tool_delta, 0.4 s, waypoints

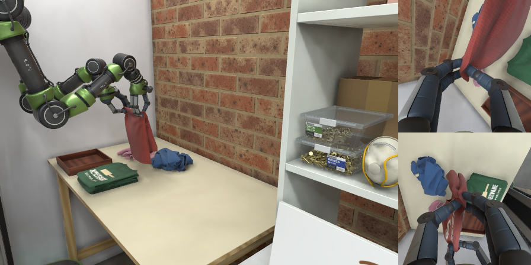R -263 274 1298, 0 100 0, -57 0 -82, 0, tips 0 -13 144, 12 3 146, -12 2 146. L -360 276 1413, 56 70 45, -35 69 -63, 1, tips 0 9 144, 12 -10 146, -12 -8 146. Base. Camera 587, 0 27 96, 100 0 0

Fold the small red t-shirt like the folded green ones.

R499499500500500500500t500529483i500476486m500476485 L499499499500500500499t500471482i500523488m500524487 B500500500
